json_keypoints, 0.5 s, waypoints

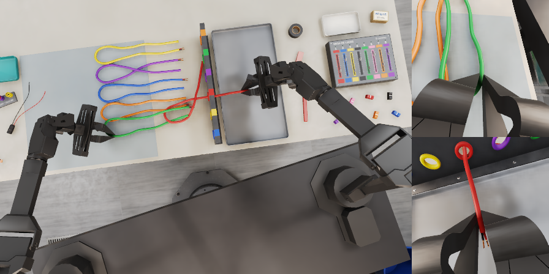R 453 -241 36, 8 53 -84, 99 -17 -1, 5. L 455 204 19, -25 -50 -83, -88 47 -1, 5. Camera 290 -56 982, 7 -2 -100, -31 -95 0
{"right": {"points": [443.4, -304.7, 136.9, 441.2, -238.8, 35.9, 465.7, -242.9, 35.7]}, "left": {"points": [485.1, 263.3, 119.0, 443.3, 209.9, 19.2, 465.8, 197.9, 19.4]}}

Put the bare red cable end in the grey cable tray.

{"right": {"points": [435.8, -364.5, 118.4, 435.7, -296.7, 18.9, 455.5, -299.9, 18.7]}, "left": {"points": [480.4, 287.2, 113.5, 440.9, 232.6, 13.7, 459.1, 222.9, 13.9]}}
